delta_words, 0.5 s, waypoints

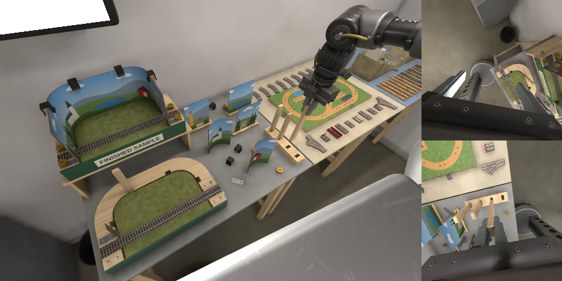R 346 508 535, -1 100 0, 51 0 -86, 11. L -478 268 25, 0 100 0, 21 0 98, 110. Base. Head -23 52. Camera 766, 0 79 62, 100 0 0

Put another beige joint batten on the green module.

R left 119 up 19 near 136 tipaway 0 close 11 L right 0 B500500500 E500500
